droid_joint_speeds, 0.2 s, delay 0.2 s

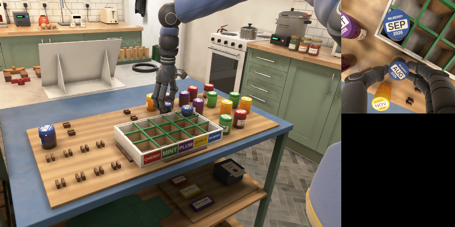R joints 38 107 -62 104 -65 8 35, 392 -847 81, 1 0 -100, 55 84 0, 41, tips 0 -33 176, 15 31 178, -15 31 178. Torso joints 711. Base. Camera 424 172 525, -5 -90 -43, -100 3 5

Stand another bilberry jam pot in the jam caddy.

[0.02, 0.13, 0.20, 0.08, -0.20, 0.12, -0.06, 0.83, 0.000, 0.005, -0.001, 0.000, -0.006, 0.000, 0.000, -0.008, 0.000, 0.000, 0.000, 0.000, 0.00]
